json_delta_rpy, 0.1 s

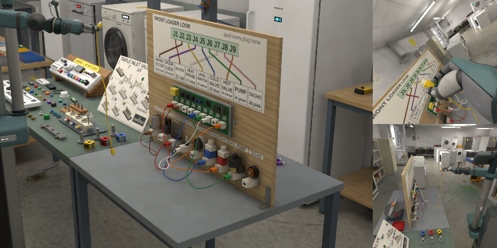R 224 507 611, -27 95 -18, 96 27 -5, 5, tips 15 32 124, 16 60 125, 7 45 63. Base. Camera 2501 181 995, -90 28 -33, 30 96 -1

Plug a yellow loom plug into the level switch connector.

{"arm": {"grip": 0.00}}
